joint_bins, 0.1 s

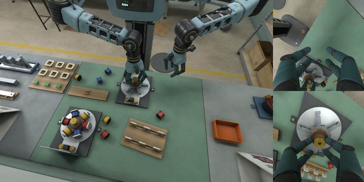R joints 91 8 -103 93 83 -72 -30, 431 66 83, 13 8 -99, -46 89 1, 31, tips 19 -23 131, 19 24 131, -19 23 131, -19 -23 131. L joints 107 72 -115 133 87 -80 -84, 354 246 116, 0 0 -100, 82 58 0, 38, tips 19 27 131, 19 -27 131, -19 -27 131, -19 27 131. Torso joints 684. Base. Camera 839 146 647, -52 -9 -85, -19 98 0

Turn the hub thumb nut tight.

126 120 130 115 130 128 118 54 128 129 128 128 126 127 128 127 127 128 129 127 128 128 128 127 128 128 128 88 128 128 128 128 128 128 128 128 128 128 128 128 128 128 128 128
